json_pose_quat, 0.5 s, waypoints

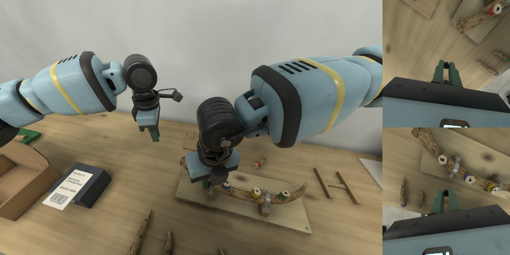R 348 -46 1010, -1 0 -100, 30 -95 0, 13. L 494 119 1041, 0 0 -100, -99 -10 0, 13. Base. Head 0 42. Camera 173 0 1368, 74 0 -67, 0 -100 0
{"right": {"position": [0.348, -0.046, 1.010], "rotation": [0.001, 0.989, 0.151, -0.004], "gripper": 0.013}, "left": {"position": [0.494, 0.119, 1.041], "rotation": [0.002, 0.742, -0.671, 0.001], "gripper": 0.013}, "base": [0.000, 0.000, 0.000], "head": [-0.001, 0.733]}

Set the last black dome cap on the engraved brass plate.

{"right": {"position": [0.343, -0.044, 1.010], "rotation": [0.001, 0.990, 0.140, -0.007], "gripper": 0.000}, "left": {"position": [0.495, 0.118, 1.041], "gripper": 0.000}}
